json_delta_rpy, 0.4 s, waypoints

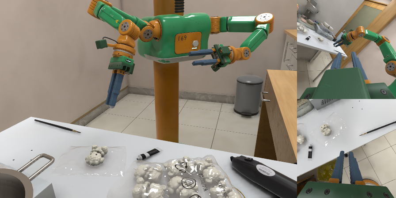R 368 -421 792, 27 -42 -86, -95 -26 -17, 13. L 324 -97 878, 5 -100 5, -67 1 74, 28. Camera 986 -540 1039, -87 34 -37, 38 92 -5

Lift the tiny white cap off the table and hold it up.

{"right": {"position": {"x": 4.9, "y": 102.2, "z": 42.4}, "rotation": {"roll": 22.6, "pitch": -10.0, "yaw": 6.3}, "grip": 0.13}, "left": {"position": {"x": 24.1, "y": 13.4, "z": 24.3}, "rotation": {"roll": 2.3, "pitch": -3.4, "yaw": -1.7}}}
